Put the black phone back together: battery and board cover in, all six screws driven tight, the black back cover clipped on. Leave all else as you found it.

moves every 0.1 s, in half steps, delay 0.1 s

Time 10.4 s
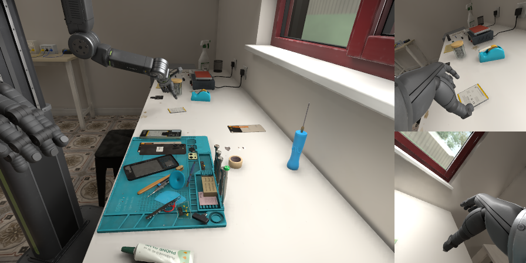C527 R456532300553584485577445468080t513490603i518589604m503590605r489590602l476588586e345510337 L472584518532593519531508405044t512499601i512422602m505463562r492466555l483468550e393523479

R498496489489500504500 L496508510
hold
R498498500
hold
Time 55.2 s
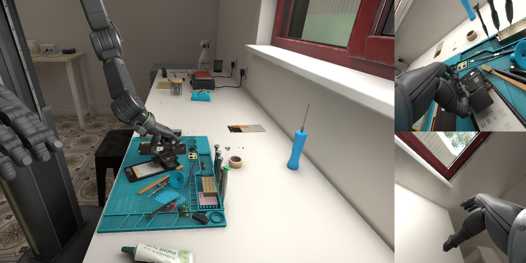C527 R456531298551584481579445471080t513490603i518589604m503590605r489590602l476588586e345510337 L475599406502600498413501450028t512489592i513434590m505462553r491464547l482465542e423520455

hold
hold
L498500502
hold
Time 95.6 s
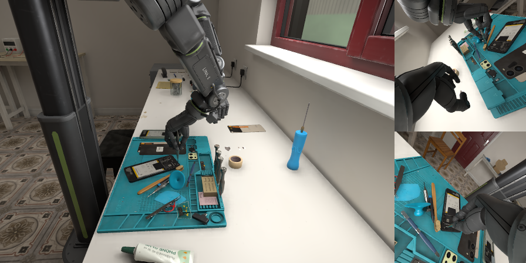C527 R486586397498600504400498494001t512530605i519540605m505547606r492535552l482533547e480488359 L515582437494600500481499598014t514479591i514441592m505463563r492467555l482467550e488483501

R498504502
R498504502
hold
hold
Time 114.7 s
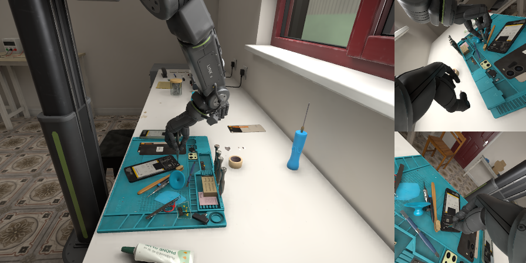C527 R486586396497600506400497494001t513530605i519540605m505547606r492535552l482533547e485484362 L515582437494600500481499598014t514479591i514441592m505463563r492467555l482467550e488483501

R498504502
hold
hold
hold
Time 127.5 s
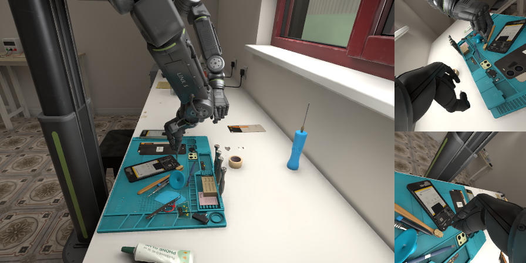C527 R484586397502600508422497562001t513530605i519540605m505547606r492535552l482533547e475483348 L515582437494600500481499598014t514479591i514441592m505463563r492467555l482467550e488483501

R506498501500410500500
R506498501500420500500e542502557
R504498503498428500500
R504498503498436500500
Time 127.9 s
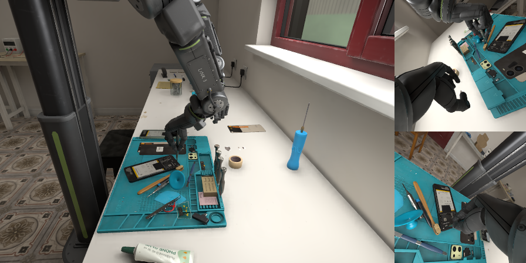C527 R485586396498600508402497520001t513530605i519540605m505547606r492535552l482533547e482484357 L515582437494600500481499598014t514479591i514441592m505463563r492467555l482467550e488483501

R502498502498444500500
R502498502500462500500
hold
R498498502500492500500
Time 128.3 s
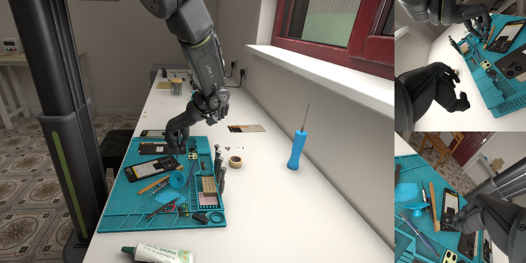C527 R486586396496600507400497495001t513530605i519540605m505547606r492535552l482533547e485484362 L515582437494600500481499598014t514479591i514441592m505463563r492467555l482467550e488483501

hold
hold
R498498502498500500500
hold
hold
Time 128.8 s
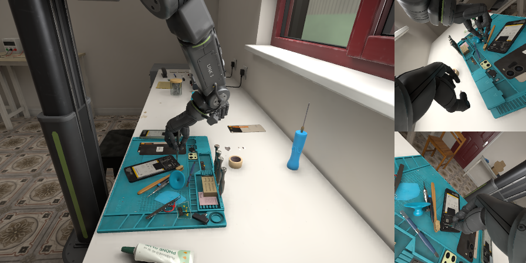C527 R486586396496600507400497494001t513530605i519540605m505547606r492535552l482533547e485484362 L515582437494600500481499598014t514479591i514441592m505463563r492467555l482467550e488483501

hold
R496500501499500494500
R496500501496500487500
Re496498489
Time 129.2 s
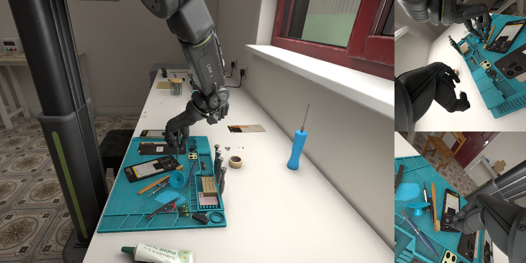C527 R485586396499600506400499494001t513530605i519540605m505547606r492535552l482533547e485483362 L515582437494600500481499598014t514479591i514441592m505463563r492467555l482467550e488483501

hold
R498500502
R498502502
hold
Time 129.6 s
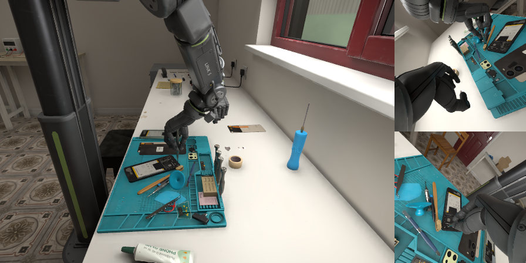C527 R485586396502600505400502494001t513530605i519540605m505547606r492535552l482533547e484484361 L515582437494600500481499598014t514479591i514441592m505463563r492467555l482467550e488483501

R498504502
hold
R498504502
hold
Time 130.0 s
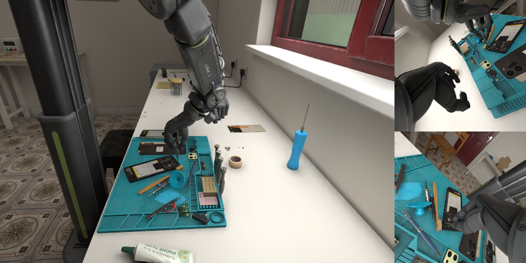C527 R485587396502600505400502494001t513530605i519540605m505547606r492535552l482533547e484484361 L515582437494600500481499598014t514479591i514441592m505463563r492467555l482467550e488483501

hold
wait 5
R498494502
R498490502
R498488502
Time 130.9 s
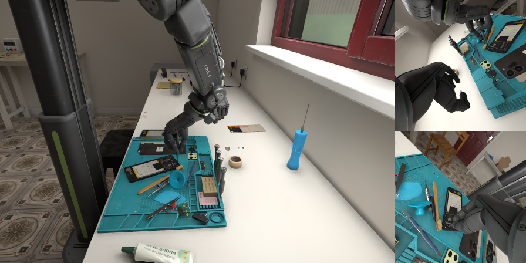C527 R485587396502600505400502494001t513530605i519540605m505547606r492535552l482533547e484484361 L515582437494600500481499598014t514479591i514441592m505463563r492467555l482467550e488483501

R498490502
hold
hold
hold
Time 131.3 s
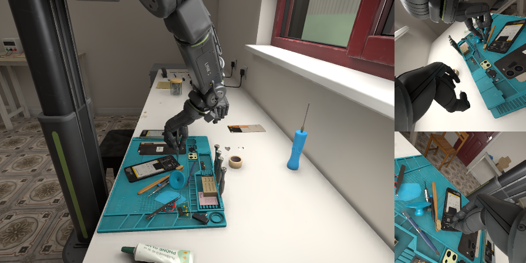C527 R485585396502600505400502494001t513530605i519540605m505547606r492535552l482533547e484483360 L515582437494600500481499598014t514479591i514441592m505463563r492467555l482467550e488483501

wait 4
R498500502
R498504502
hold
R498504502
R498504502
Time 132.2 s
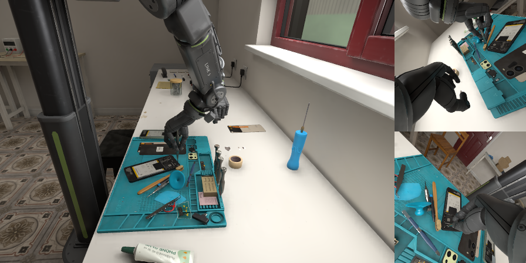C527 R485586397502600505400502494001t513530605i519540605m505547606r492535552l482533547e484484361 L515582437494600500481499598014t514479591i514441592m505463563r492467555l482467550e488483501

hold
R498504502
hold
hold
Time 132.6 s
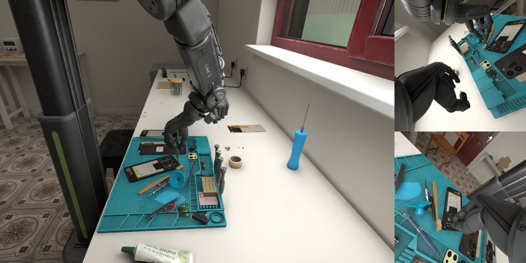C527 R485587397502600505400502494001t513530605i519540605m505547606r492535552l482533547e484484361 L515582437494600500481499598014t514479591i514441592m505463563r492467555l482467550e488483501

hold
hold
hold
hold
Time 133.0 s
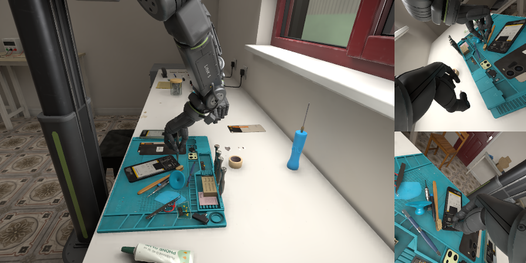C527 R485587397502600505400502494001t513530605i519540605m505547606r492535552l482533547e484485361 L515582437494600500481499598014t514479591i514441592m505463563r492467555l482467550e488483501

hold
hold
R498496502
R498492500
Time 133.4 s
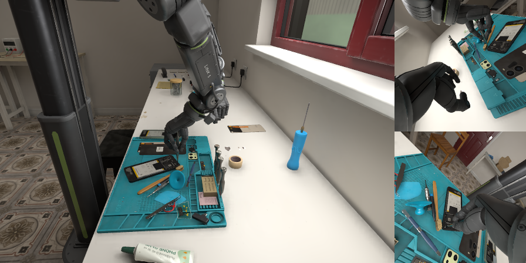C527 R485587397502600505400502494001t513530605i519540605m505547606r492535552l482533547e484484361 L515582437494600500481499598014t514479591i514441592m505463563r492467555l482467550e488483501

R498490500
R498490500
R498492502
hold
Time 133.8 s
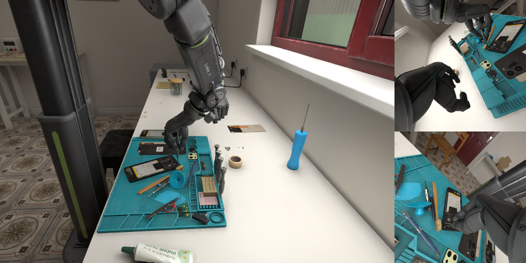C527 R485586396502600505400502494001t513530605i519540605m505547606r492535552l482533547e484484360 L515582437494600500481499598014t514479591i514441592m505463563r492467555l482467550e488483501

hold
hold
hold
hold
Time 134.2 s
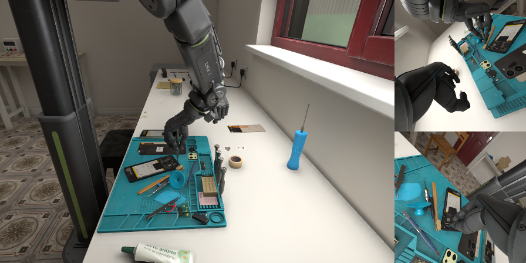C527 R485586396502600505400502494001t513530605i519540605m505547606r492535552l482533547e484483360 L515582437494600500481499598014t514479591i514441592m505463563r492467555l482467550e488483501

hold
hold
hold
R498500502
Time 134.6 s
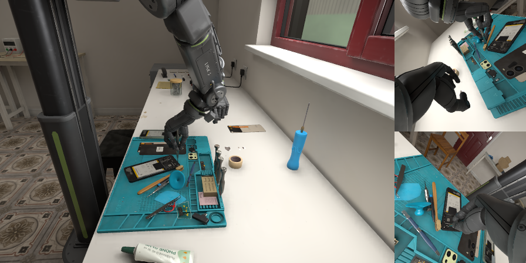C527 R485586396502600505400502494001t513530605i519540605m505547606r492535552l482533547e484483360 L515582437494600500481499598014t514479591i514441592m505463563r492467555l482467550e488483501

R498502502
R498504502
R498504502
R498504502
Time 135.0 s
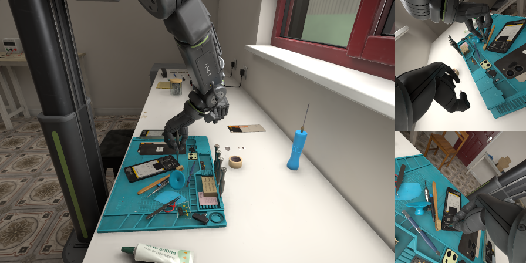C527 R485586397502600505400502494001t513530605i519540605m505547606r492535552l482533547e484484361 L515582437494600500481499598014t514479591i514441592m505463563r492467555l482467550e488483501

R498504502
hold
R498502502
hold
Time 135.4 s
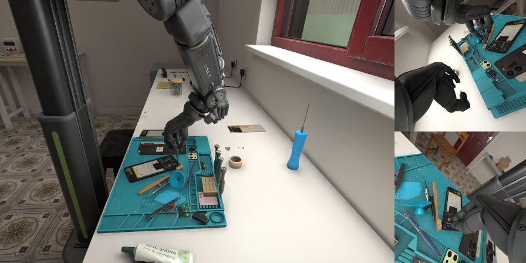C527 R485587397502600505400502494001t513530605i519540605m505547606r492535552l482533547e484485361 L515582437494600500481499598014t514479591i514441592m505463563r492467555l482467550e488483501

hold
hold
hold
hold
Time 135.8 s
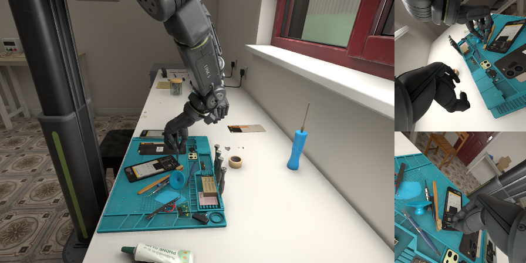C527 R485587397502600505400502494001t513530605i519540605m505547606r492535552l482533547e484485361 L515582437494600500481499598014t514479591i514441592m505463563r492467555l482467550e488483501

hold
hold
hold
hold
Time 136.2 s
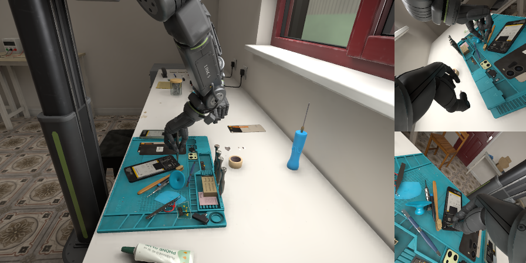C527 R485587397502600505400502494001t513530605i519540605m505547606r492535552l482533547e484485361 L515582437494600500481499598014t514479591i514441592m505463563r492467555l482467550e488483501

hold
hold
R498496500
R498492500
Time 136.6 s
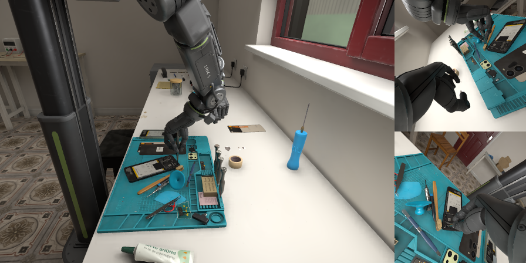C527 R485587397502600505400502494001t513530605i519540605m505547606r492535552l482533547e484485361 L515582437494600500481499598014t514479591i514441592m505463563r492467555l482467550e488483501

R500490500
R498490502
R498492502
hold
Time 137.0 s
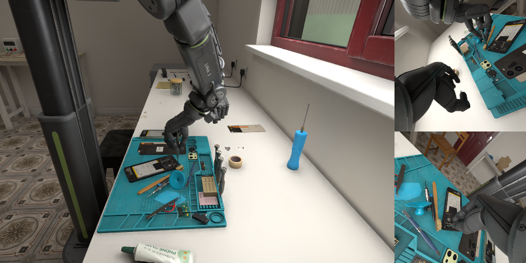C527 R486586397502600505400502494001t513530605i519540605m505547606r492535552l482533547e484484360 L515582437494600500481499598014t514479591i514441592m505463563r492467555l482467550e488483501

hold
hold
hold
hold
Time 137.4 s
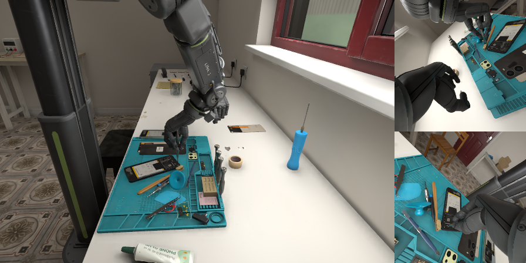C527 R485586396502600505400502494001t513530605i519540605m505547606r492535552l482533547e484484360 L515582437494600500481499598014t514479591i514441592m505463563r492467555l482467550e488483501

hold
hold
R498500502
R498502502
R498504502
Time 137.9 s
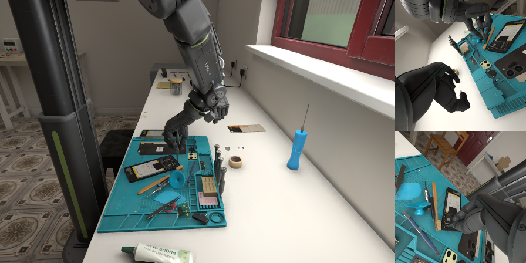C527 R485586397502600505400502494001t513530605i519540605m505547606r492535552l482533547e484484360 L515582437494600500481499598014t514479591i514441592m505463563r492467555l482467550e488483501

R498504502
R498504502
hold
R498502502
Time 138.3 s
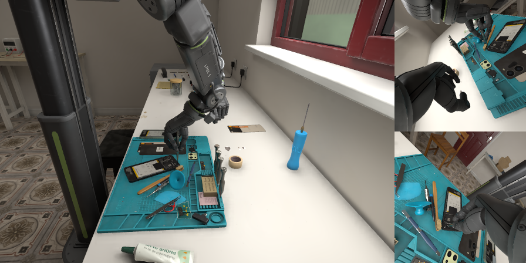C527 R485587397502600505400502494001t513530605i519540605m505547606r492535552l482533547e484484361 L515582437494600500481499598014t514479591i514441592m505463563r492467555l482467550e488483501

R498502502
hold
hold
hold
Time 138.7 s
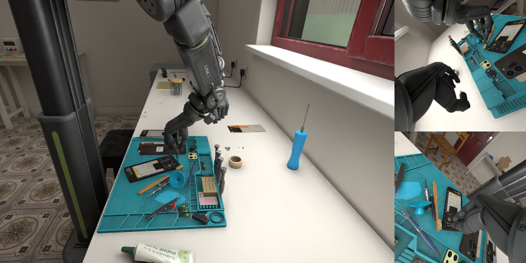C527 R485587397502600505400502494001t513530605i519540605m505547606r492535552l482533547e484485361 L515582437494600500481499598014t514479591i514441592m505463563r492467555l482467550e488483501

hold
hold
hold
hold
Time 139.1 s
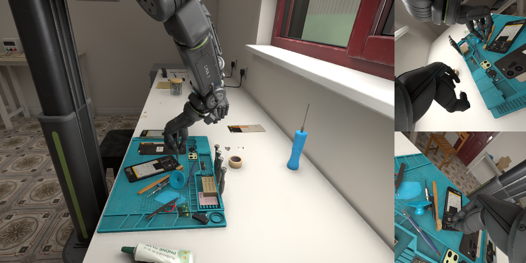C527 R485587397502600505400502494001t513530605i519540605m505547606r492535552l482533547e484485361 L515582437494600500481499598014t514479591i514441592m505463563r492467555l482467550e488483501

R498496500
R498492500
R498490500
R500490502
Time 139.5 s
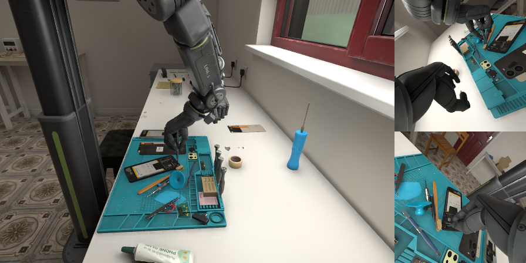C527 R485587396502600505400502494001t513530605i519540605m505547606r492535552l482533547e484484361 L515582437494600500481499598014t514479591i514441592m505463563r492467555l482467550e488483501

R498492502
hold
hold
hold
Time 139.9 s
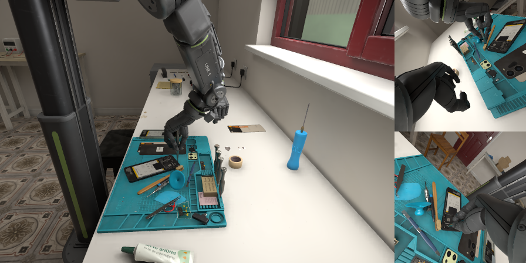C527 R485586396502600505400502494001t513530605i519540605m505547606r492535552l482533547e484484360 L515582437494600500481499598014t514479591i514441592m505463563r492467555l482467550e488483501

hold
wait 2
R498500502
R500502502
R500504502
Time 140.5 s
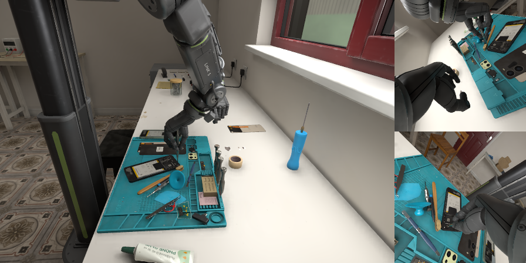C527 R485586396502600505400502494001t513530605i519540605m505547606r492535552l482533547e484484360 L515582437494600500481499598014t514479591i514441592m505463563r492467555l482467550e488483501

R498504502
R498504502
hold
R498502502
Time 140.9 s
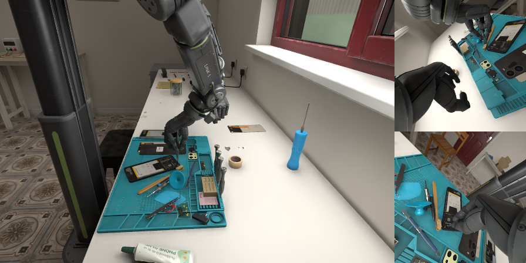C527 R485587397502600505400502494001t513530605i519540605m505547606r492535552l482533547e484485361 L515582437494600500481499598014t514479591i514441592m505463563r492467555l482467550e488483501

R498502502
hold
hold
hold
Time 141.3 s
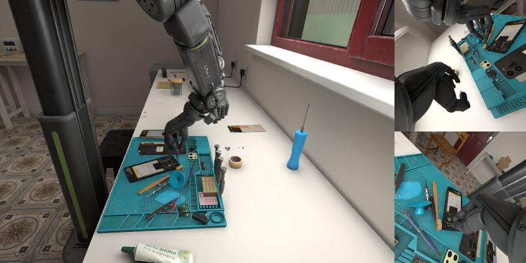C527 R485587397502600505400502494001t513530605i519540605m505547606r492535552l482533547e484485361 L515582437494600500481499598014t514479591i514441592m505463563r492467555l482467550e488483501

hold
hold
hold
hold
R498496500
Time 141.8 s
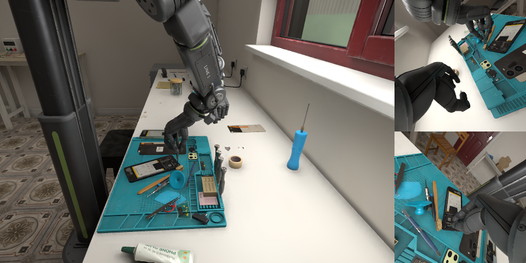C527 R485587397502600505400502494001t513530605i519540605m505547606r492535552l482533547e484485361 L515582437494600500481499598014t514479591i514441592m505463563r492467555l482467550e488483501

R498492500
R500490500
R500490502
R498492502
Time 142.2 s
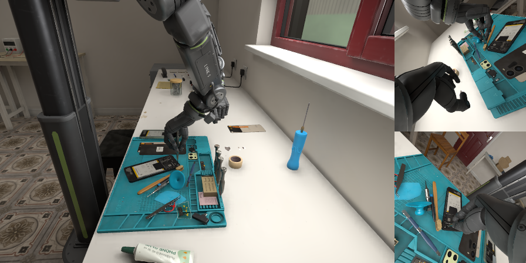C527 R486586396502600505400502494001t513530605i519540605m505547606r492535552l482533547e484484360 L515582437494600500481499598014t514479591i514441592m505463563r492467555l482467550e488483501

hold
hold
R498498502
hold
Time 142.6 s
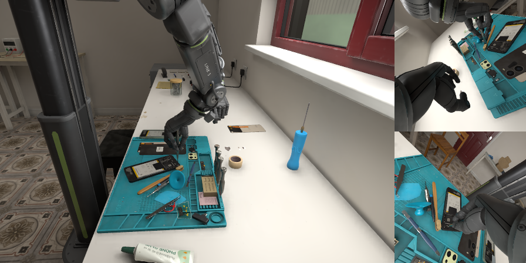C527 R485586396502600505400502494001t513530605i519540605m505547606r492535552l482533547e484484360 L515582437494600500481499598014t514479591i514441592m505463563r492467555l482467550e488483501

hold
hold
hold
hold
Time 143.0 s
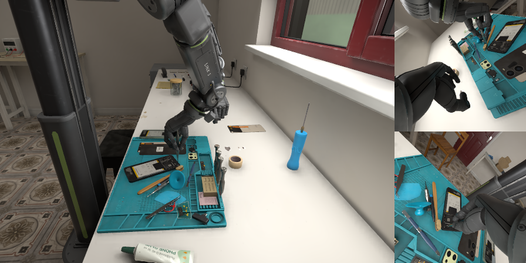C527 R486586396502600505400502494001t513530605i519540605m505547606r492535552l482533547e484484360 L515582437494600500481499598014t514479591i514441592m505463563r492467555l482467550e488483501

hold
R498500502
R498502502
hold
R498504502
hold
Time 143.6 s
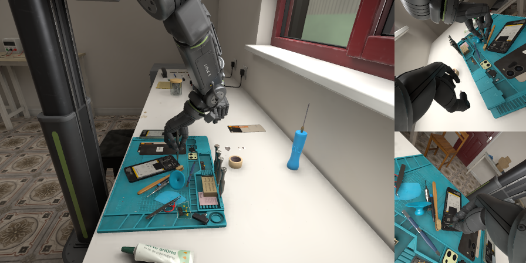C527 R485586397502600505400502494001t513530605i519540605m505547606r492535552l482533547e484484361 L515582437494600500481499598014t514479591i514441592m505463563r492467555l482467550e488483501

R498504502
hold
R500502502
hold
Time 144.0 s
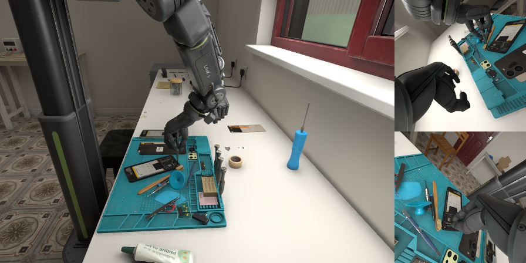C527 R485587397502600505400502494001t513530605i519540605m505547606r492535552l482533547e484485361 L515582437494600500481499598014t514479591i514441592m505463563r492467555l482467550e488483501

R498500502
hold
hold
hold
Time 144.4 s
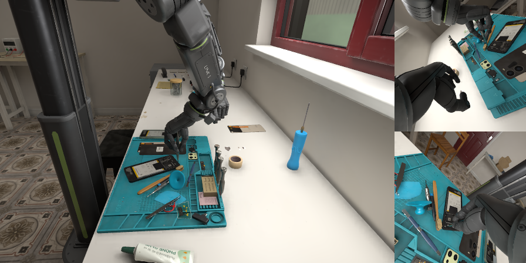C527 R485587397502600505400502494001t513530605i519540605m505547606r492535552l482533547e484485361 L515582437494600500481499598014t514479591i514441592m505463563r492467555l482467550e488483501

hold
hold
hold
hold
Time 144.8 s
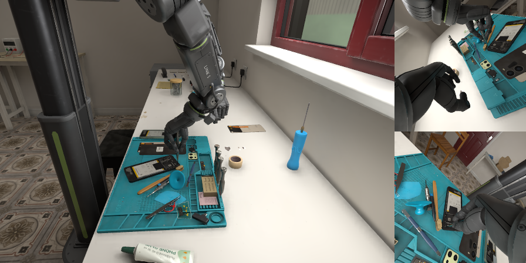C527 R485587397502600505400502494001t513530605i519540605m505547606r492535552l482533547e484485361 L515582437494600500481499598014t514479591i514441592m505463563r492467555l482467550e488483501

hold
hold
R498496500
R498492500
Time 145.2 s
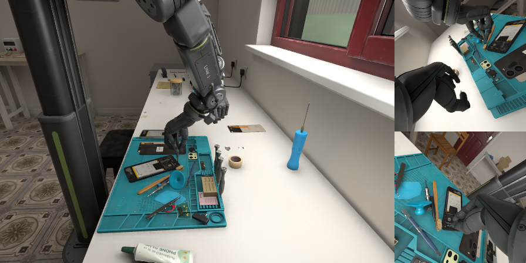C527 R485587397502600505400502494001t513530605i519540605m505547606r492535552l482533547e484485361 L515582437494600500481499598014t514479591i514441592m505463563r492467555l482467550e488483501

R498490500
R500490502
R500492502
hold
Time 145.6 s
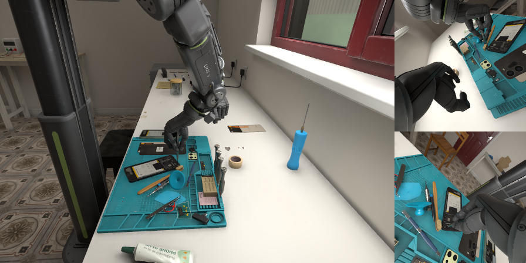C527 R486586396502600505400502494001t513530605i519540605m505547606r492535552l482533547e484484360 L515582437494600500481499598014t514479591i514441592m505463563r492467555l482467550e488483501

hold
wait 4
R498500502
R496504501
hold
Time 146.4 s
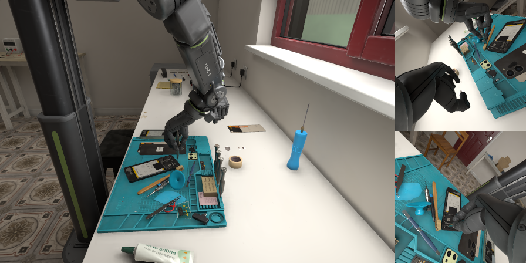C527 R486586397502600505400502494001t513530605i519540605m505547606r492535552l482533547e484484360 L515582437494600500481499598014t514479591i514441592m505463563r492467555l482467550e488483501

R498504502
R498504502
hold
R498504502
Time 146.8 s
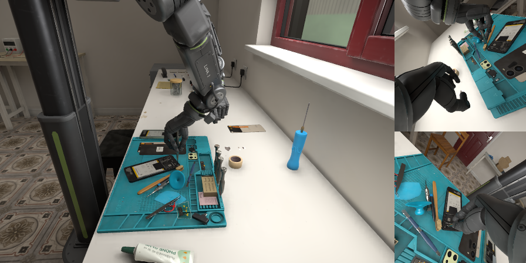C527 R485587397502600505400502494001t513530605i519540605m505547606r492535552l482533547e484485361 L515582437494600500481499598014t514479591i514441592m505463563r492467555l482467550e488483501

hold
hold
hold
hold
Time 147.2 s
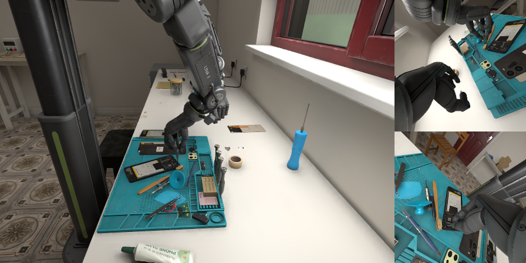C527 R485587397502600505400502494001t513530605i519540605m505547606r492535552l482533547e483485361 L515582437494600500481499598014t514479591i514441592m505463563r492467555l482467550e488483501

hold
hold
hold
hold
R498496502
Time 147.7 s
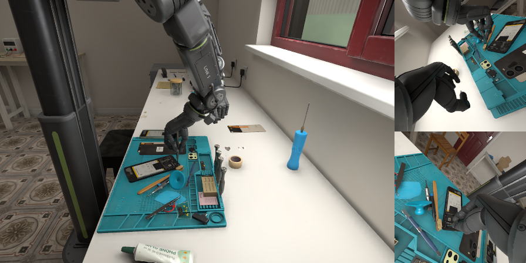C527 R485587397502600505400502494001t513530605i519540605m505547606r492535552l482533547e483485361 L515582437494600500481499598014t514479591i514441592m505463563r492467555l482467550e488483501

R498492502
R498490500
R500490500
hold
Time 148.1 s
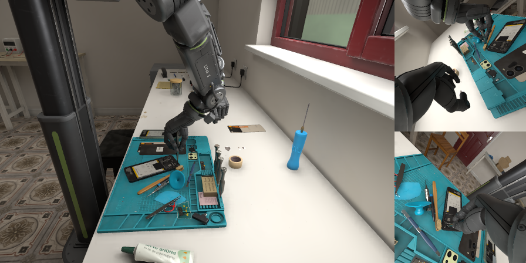C527 R485586396502600505400502494001t513530605i519540605m505547606r492535552l482533547e484485360 L515582437494600500481499598014t514479591i514441592m505463563r492467555l482467550e488483501

hold
hold
hold
hold
